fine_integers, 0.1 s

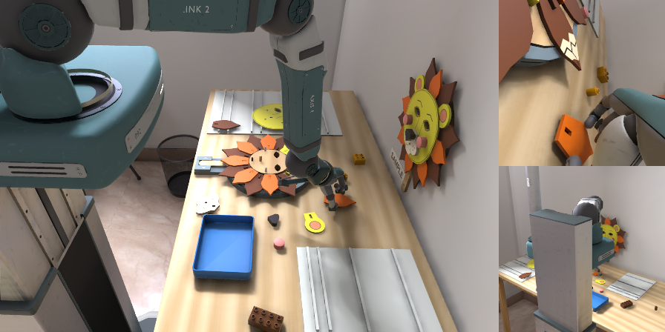R 542 288 7, 41 -19 -89, 47 88 3, 27, tips 16 18 107, 16 76 108, 6 45 63. Base. Camera 318 -428 695, -3 78 -62, 100 4 0
54217,28832,653,6534,25924,-1164,2731,1590,1821,10743,1601,7648,10799,635,4456,6322,0,0,0

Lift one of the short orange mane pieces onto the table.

54171,28825,166,6500,25943,-1128,1191,1614,2746,10521,1807,6638,10463,635,4458,6312,-3,0,-3
